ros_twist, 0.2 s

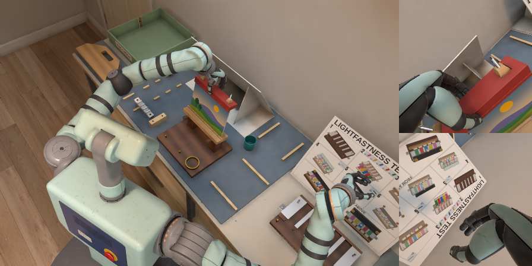R 484 -591 315, 48 -82 -32, 83 54 -14, 29, tips 12 18 104, 18 60 105, 4 60 105. L 610 0 281, -15 2 -99, -94 31 15, 35, tips 13 -17 104, 18 -64 105, 4 -65 105. Base. Camera -150 -394 1192, 50 30 -81, 53 -85 1

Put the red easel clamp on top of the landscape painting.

right_twist: {linear: {x: 0.000, y: 0.000, z: 0.000}, angular: {x: 0.00, y: 0.00, z: 0.00}}
right_gripper: {position: 0.029}
right_thumb: {thumb_x: 0.000, thumb_y: 0.000, thumb_z: 0.000}
right_index: {index_x: 0.000, index_y: 0.000, index_z: 0.000}
right_middle: {middle_x: 0.000, middle_y: 0.000, middle_z: 0.000}
left_twist: {linear: {x: 0.002, y: 0.001, z: 0.000}, angular: {x: 0.00, y: 0.00, z: 0.00}}
left_gripper: {position: 0.021}
left_thumb: {thumb_x: -0.005, thumb_y: 0.068, thumb_z: 0.015}
left_index: {index_x: 0.003, index_y: -0.047, index_z: 0.010}
left_middle: {middle_x: -0.001, middle_y: -0.019, middle_z: 0.004}
cmd_vel: {linear: {x: 0.000, y: 0.000}, angular: {z: 0.00}}
